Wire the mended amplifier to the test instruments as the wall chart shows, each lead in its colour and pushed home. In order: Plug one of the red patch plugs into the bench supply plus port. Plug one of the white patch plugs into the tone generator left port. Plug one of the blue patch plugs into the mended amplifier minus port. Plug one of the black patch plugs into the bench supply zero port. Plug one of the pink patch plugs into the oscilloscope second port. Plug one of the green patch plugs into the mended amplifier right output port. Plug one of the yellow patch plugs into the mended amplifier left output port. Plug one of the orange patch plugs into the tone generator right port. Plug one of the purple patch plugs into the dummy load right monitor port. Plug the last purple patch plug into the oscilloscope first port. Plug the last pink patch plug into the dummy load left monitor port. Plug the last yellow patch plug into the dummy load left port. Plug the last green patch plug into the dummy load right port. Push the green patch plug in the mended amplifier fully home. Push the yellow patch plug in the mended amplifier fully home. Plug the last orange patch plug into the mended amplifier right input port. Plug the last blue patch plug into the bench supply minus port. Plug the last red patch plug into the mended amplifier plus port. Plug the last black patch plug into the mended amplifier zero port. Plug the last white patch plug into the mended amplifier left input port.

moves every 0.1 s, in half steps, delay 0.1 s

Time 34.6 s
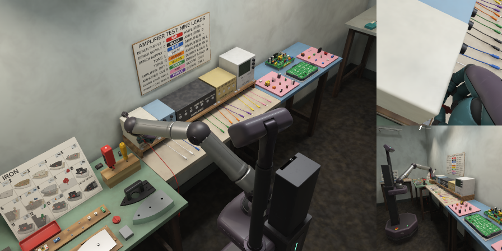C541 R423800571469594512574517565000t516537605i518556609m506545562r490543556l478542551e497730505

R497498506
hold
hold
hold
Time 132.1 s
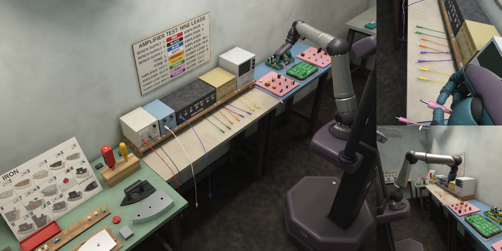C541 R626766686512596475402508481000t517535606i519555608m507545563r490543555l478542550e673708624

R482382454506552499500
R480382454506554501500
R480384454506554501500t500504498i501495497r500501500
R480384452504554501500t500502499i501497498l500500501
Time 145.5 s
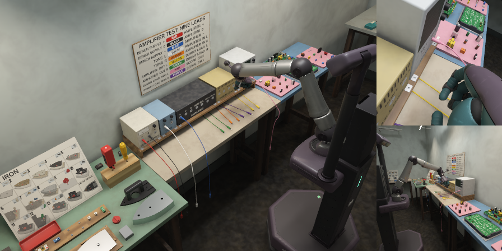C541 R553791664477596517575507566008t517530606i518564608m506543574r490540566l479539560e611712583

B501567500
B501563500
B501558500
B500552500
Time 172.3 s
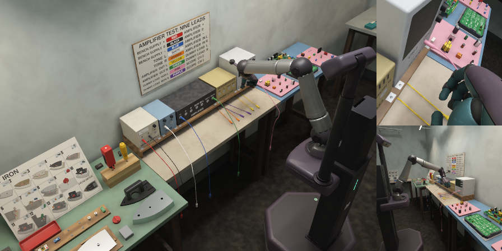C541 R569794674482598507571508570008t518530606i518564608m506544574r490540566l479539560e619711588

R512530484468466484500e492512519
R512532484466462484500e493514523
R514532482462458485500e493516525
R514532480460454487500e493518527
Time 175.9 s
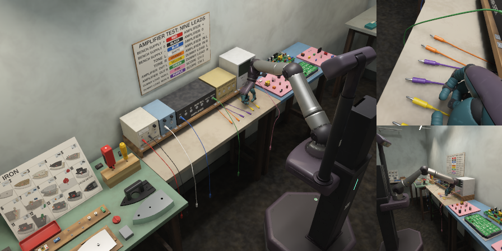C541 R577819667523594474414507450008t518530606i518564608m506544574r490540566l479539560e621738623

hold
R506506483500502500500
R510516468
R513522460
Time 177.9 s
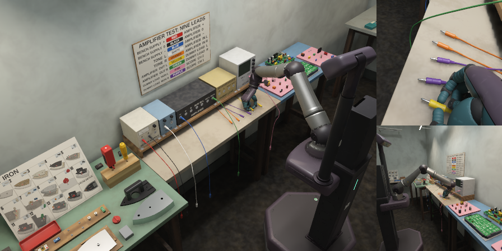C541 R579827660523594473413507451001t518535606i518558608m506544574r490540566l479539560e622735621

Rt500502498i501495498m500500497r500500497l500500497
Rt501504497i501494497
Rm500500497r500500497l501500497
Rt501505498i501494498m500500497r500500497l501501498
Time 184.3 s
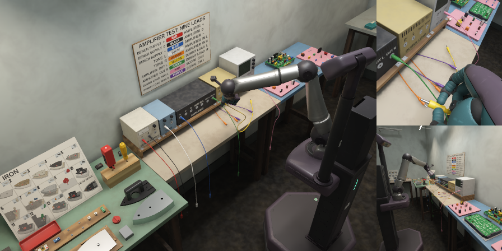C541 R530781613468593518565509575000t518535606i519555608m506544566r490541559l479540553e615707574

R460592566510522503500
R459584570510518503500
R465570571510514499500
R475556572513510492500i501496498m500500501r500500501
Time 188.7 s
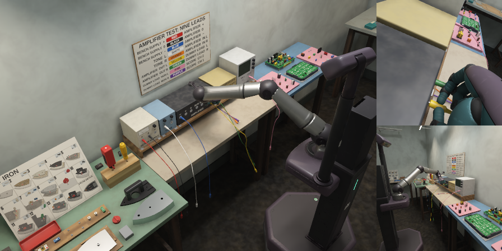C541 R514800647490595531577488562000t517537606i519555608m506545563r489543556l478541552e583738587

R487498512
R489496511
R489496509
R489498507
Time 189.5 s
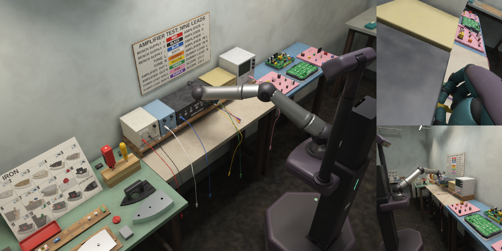C541 R513800648491595531578487562000t515538605i519556609m507545563r489543556l478542551e581741587

Re499508510
hold
hold
hold
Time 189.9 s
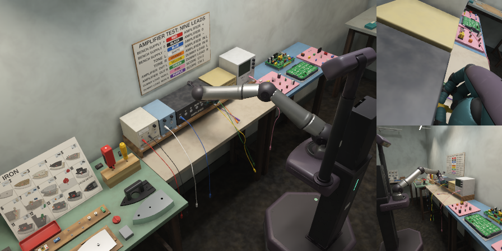C541 R513800648490594531578487562000t515538605i519556609m507545563r489543556l478542551e581741588

hold
hold
R495498507
R493496507
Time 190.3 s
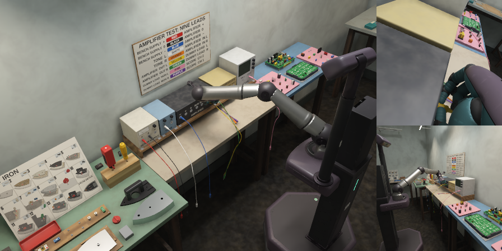C541 R513800648490594531578487562000t515538605i519556609m507545563r489543556l478542551e581741588

R491496507
R487496506
R487498506
R489500506
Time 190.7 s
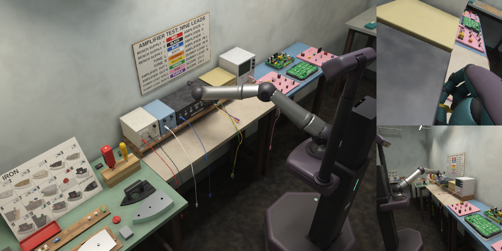C541 R512800649491595531578487562000t514538605i519556609m507545563r489543556l478542551e581742588

R493500507
R495500509
hold
hold
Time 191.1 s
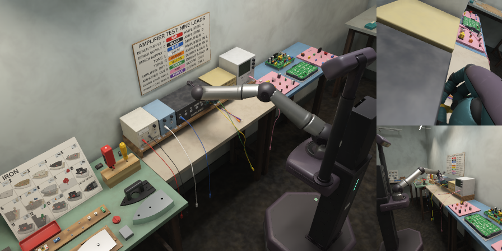C541 R512800649490594531578488562000t514538605i519556609m507545563r489543556l478542551e581742588

hold
R501498504
R504498501
hold
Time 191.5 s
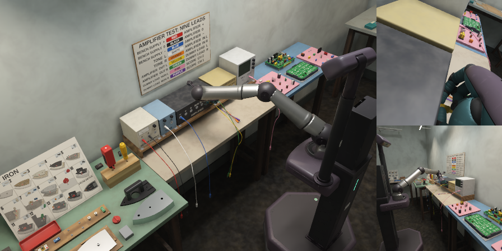C541 R512800649490594531578488562000t515538605i519556609m507545563r489543556l478542551e581742588

Rt504514492i503484489
Rt501505498i501494497
Rt500499500i500501500
R502498502t500497500i500503500
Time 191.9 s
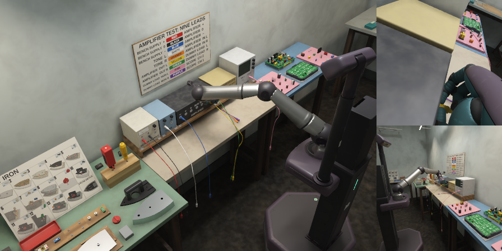C541 R513800649490594531577488562000t515537606i519556609m507545563r489543556l478542551e581741588

Rt500495500i499505500
Rt502492500i499508499m500499505r500500502l501498502
Rt502495501i499505499m500499506r500498506l501497504
Rt502499501m500500506r500499504l501499504
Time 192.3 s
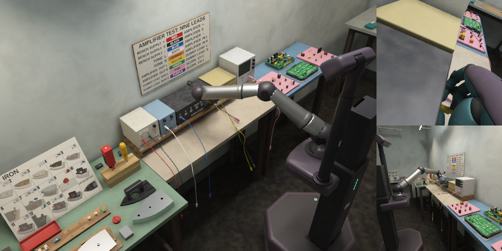C541 R512800649490594531577488562008t516530605i518563608m507544566r489543557l478541552e581741588

R506496497m500500506r501497504l500499503
R514492486i500499500m500499505r501498504
R525484475l500500502
R536476463497500504500m500500502r500500502l501500502
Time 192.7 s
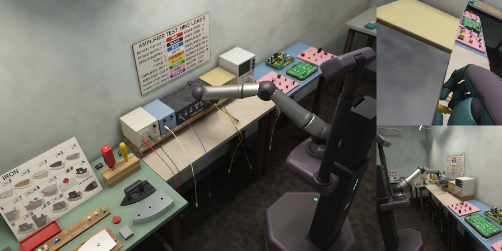C541 R513800648490595531577488562008t517531606i518564608m507543573r490539564l478539556e582740588

R542468454493498509500r500501501
R552458447488496516500r500501501l500500502
R555454444484494518500l500500502
R543462456488496516500
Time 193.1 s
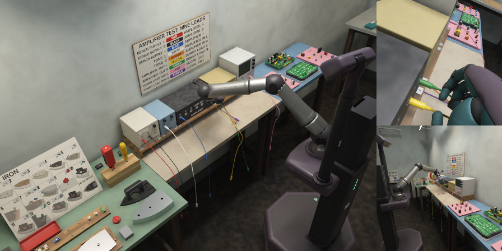C541 R519795641485595528577494563007t517531606i518563608m507544574r491540565l478539558e589730586

R527478472491498509500
hold
hold
hold
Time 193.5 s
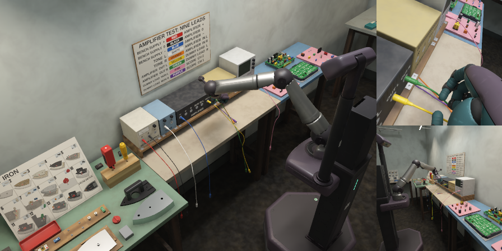C541 R523791637479595523576501565007t517531606i518563608m507544574r491540566l478539559e598721584

hold
hold
hold
R502498502
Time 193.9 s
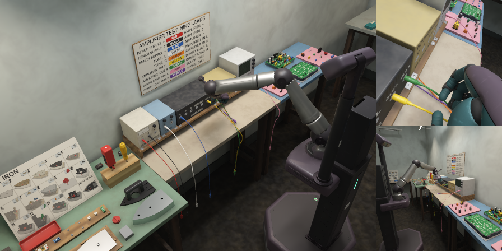C541 R523791636479595523576501565007t517531606i518563608m507544574r491540566l478539559e598721584

hold
hold
R504498501
hold
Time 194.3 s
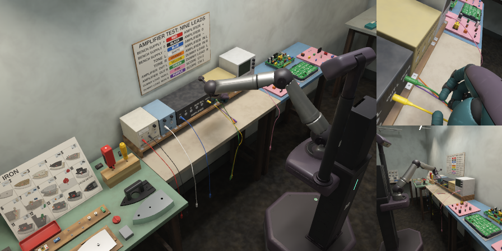C541 R523791637479595523576501565007t517531606i518563608m507544574r491540566l478539559e598721585

hold
hold
hold
hold
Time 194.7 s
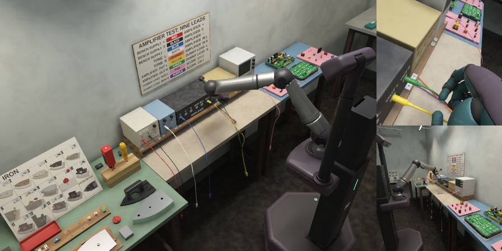C541 R523791637479595523576501565007t517531606i518563608m507544574r491540566l478539559e598721585

hold
hold
R502498500
hold
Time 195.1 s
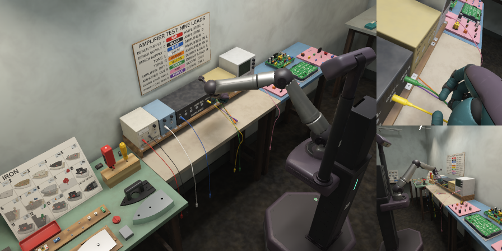C541 R523791637479595523576501565007t517531606i518563608m507544574r491540566l478539559e598721585

hold
hold
hold
hold
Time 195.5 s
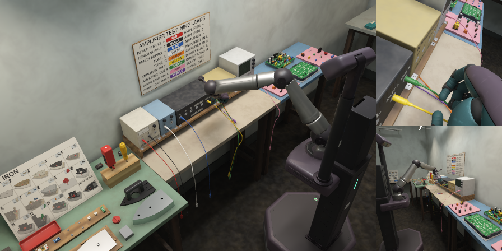C541 R523791637479595523576501565007t517531606i518563608m507544574r491540566l478539559e598721585

hold
hold
hold
hold
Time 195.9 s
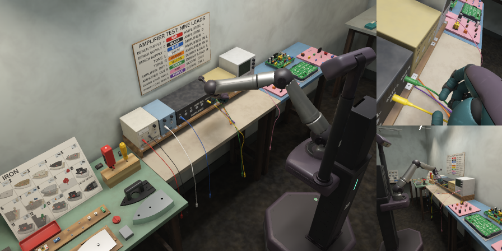C541 R523791637479595523576501565007t517531606i518563608m507544574r491540566l478539559e598721585

hold
hold
hold
hold
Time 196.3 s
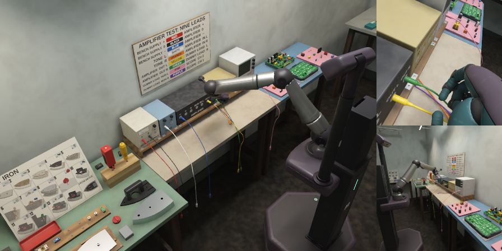C541 R523791637479595523576501565007t517531606i518563608m507544574r491540566l478539559e598721585

hold
hold
hold
hold
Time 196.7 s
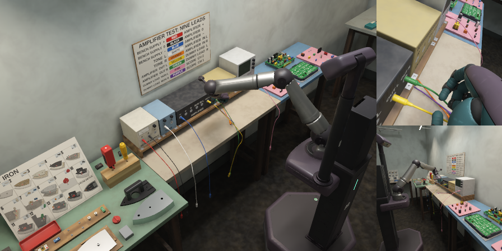C541 R523791637479595523576501565007t517531606i518563608m507544574r491540566l478539559e598721585

hold
hold
hold
hold
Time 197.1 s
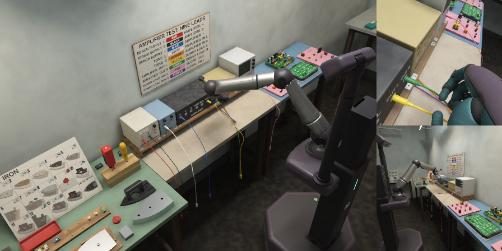C541 R523791637479595523576501565007t517531606i518563608m507544574r491540566l478539559e598721585

hold
hold
hold
hold
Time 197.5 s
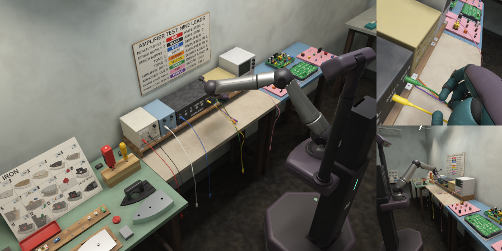C541 R523791637479595523576501565007t517531606i518563608m507544574r491540566l478539559e598721585

hold
hold
hold
hold
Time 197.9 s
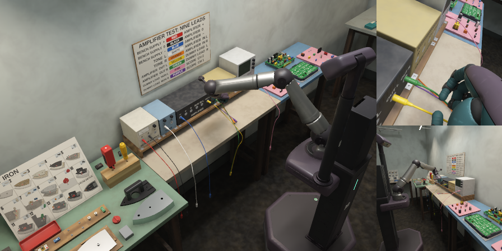C541 R523791637479595523576501565007t517531606i518563608m507544574r491540566l478539559e598721585

hold
hold
hold
hold
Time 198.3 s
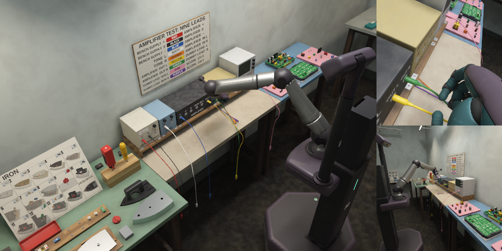C541 R523791637479595523576501565007t517531606i518563608m507544574r491540566l478539559e598721585

hold
hold
hold
hold
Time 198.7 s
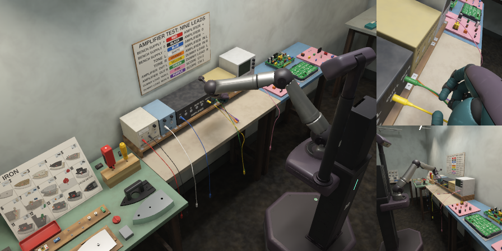C541 R523791637479595523576501565007t517531606i518563608m507544574r491540566l478539559e598721585

hold
hold
hold
hold
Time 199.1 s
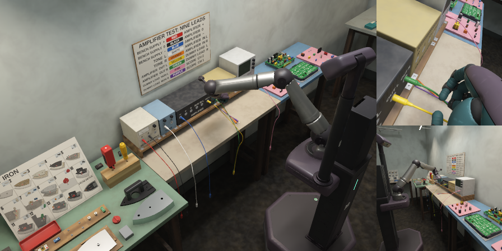C541 R523791637479595523576501565007t517531606i518563608m507544574r490540566l478539559e598721585

hold
hold
hold
hold
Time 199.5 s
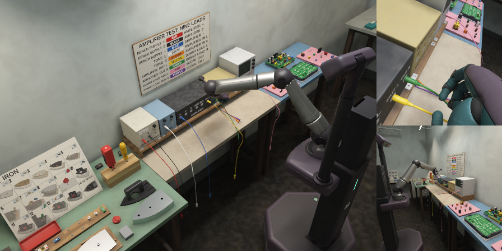C541 R523791637479595523576501565007t517531606i518563608m507544574r491540566l478539559e598721585

hold
hold
hold
hold
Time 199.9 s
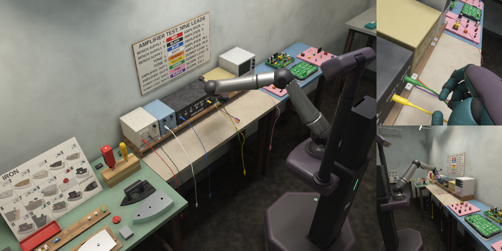C541 R523791637479595523576501565007t517531606i518563608m507544574r491540566l478539559e598721585

hold
hold
hold
hold
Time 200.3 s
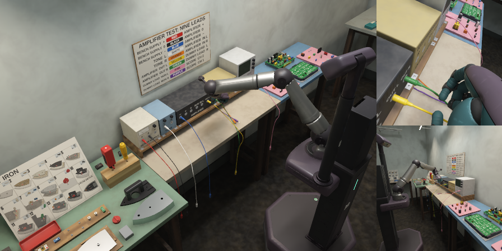C541 R523791637479595523576501565007t517531606i518563608m507544574r491540566l478539559e598721585

hold
hold
R504500499500498500500
R506502499496496497500
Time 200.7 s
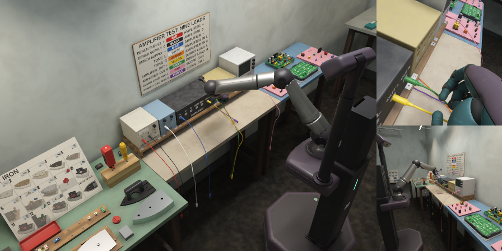C541 R523791637479595523576501565007t517531606i518563608m507544574r491540566l478539559e598721585

R510504499493494495500
R512508498489492491500
R516512496484488488500
R520514495480484484500
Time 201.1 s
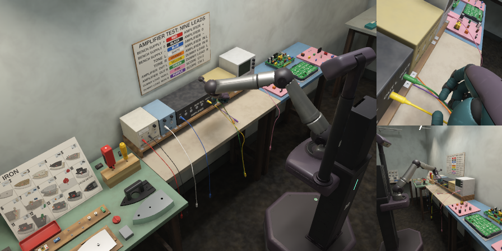C541 R525793636483597517573501568007t517531606i518563608m507544574r491540566l478539559e598721586

R523516493476480483500e503500508
R525518493471476480500e503500508
R529520490467472478500e503500508
R531522490463470479500e503502510
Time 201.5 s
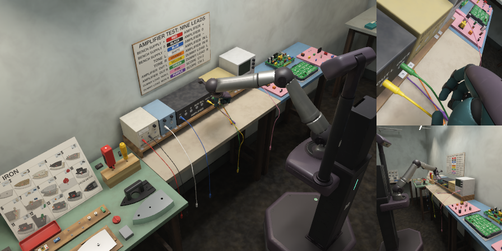C541 R528795635490599504567504575007t517531606i518563608m507544574r491540566l478539559e599721587

R533522488459466479500e506502511
R534520483455462480500e506502511
R536518483451458480500e508502513
R538516481449454482500e508502515
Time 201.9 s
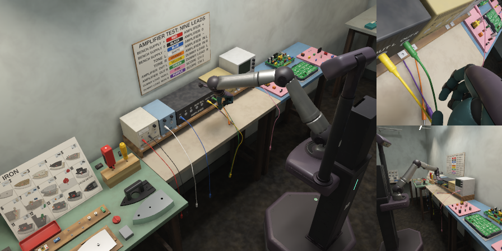C541 R533799632504598481553514584007t517531606i518563608m507544574r491540566l478539559e600721588

R540514479446450485500e508502515
R540512479444446489500e510502515
R540508479441442494500e510502515
R538504479439440498500e510502517
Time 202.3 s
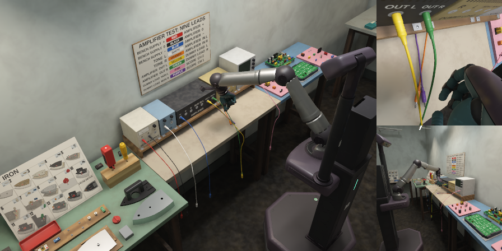C541 R539801628520588457531536588007t517531606i518563608m507544574r491540566l478539559e601721590

R536500481440436502500e510502517
R536496483441434508500e511502519
R534494483439432514500e512502517
R535490487440432520500e512502517
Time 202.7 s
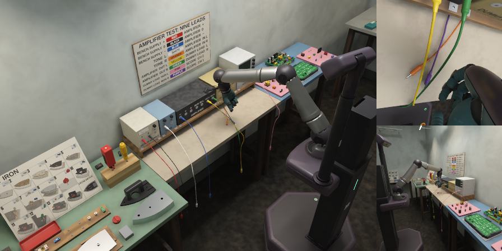C541 R545801624538571441502563577007t517531606i518563608m507544574r491540566l478539559e603721593

R531488492443432526500e512502517
R530486496446432531500e514502518
R528484498448432537500e514502516
R527484503453432542500e514502516
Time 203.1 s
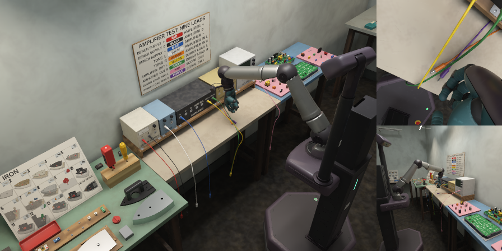C541 R551799623552558437469581549007t517531606i518563608m507544574r491540566l478539559e605721595

R523482505458434548500e514502516
R521484509462434551500e514502516
R518484512465436555500e514502516
R516486514469440556500e512502517
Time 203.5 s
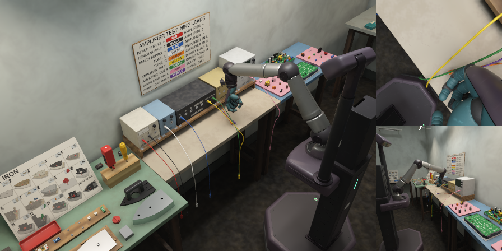C541 R554796624560558444437577513007t517531606i518563608m507544574r491540566l478539559e608721597

R514486518475444558500e512502515
R512486519479446557500e512502515
R509486521483450559500e512502513
R507488521487454558500e512502513
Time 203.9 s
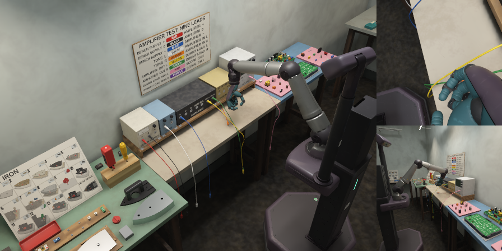C541 R556795627556568454418554480007t517531606i518563608m507544574r491540566l478539559e610721599

R505490522491458558500e510502513
R503490522495460553500e509502511
R503490522497464551500e509502511
R501490520498468549500e507502511
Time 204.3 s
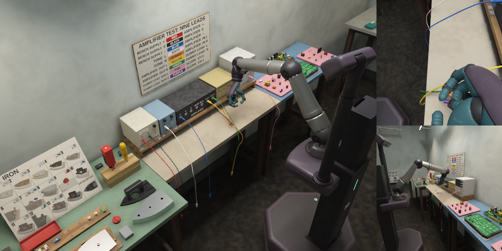C541 R556793631543581461413526458007t517531606i518563608m507544574r491540566l478539559e612721601

R500490518500472544500e509502509
R500490516501476540500e507502507
R500492514502480534500e507502507
R500492512502484528500e505502505
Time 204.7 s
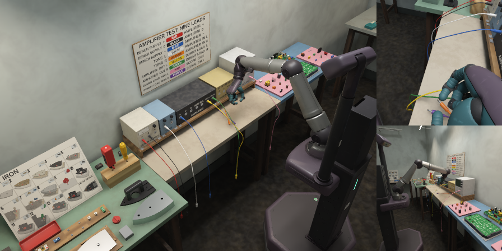C541 R555793634528590467417506445007t517531606i518563608m507544574r491540566l478539559e613722602

R499494510503488524500e503502506
R501496508502490518500
R501496506502494512500
R502498504501496508500
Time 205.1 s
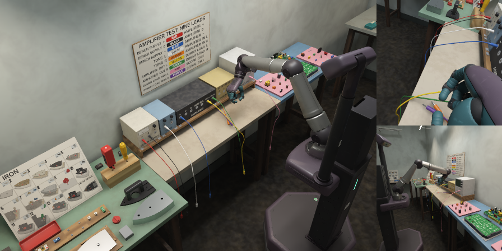C541 R554792636519593470421496439007t517531606i518563608m507544574r491540566l478539559e614722603

hold
R502498500
hold
hold
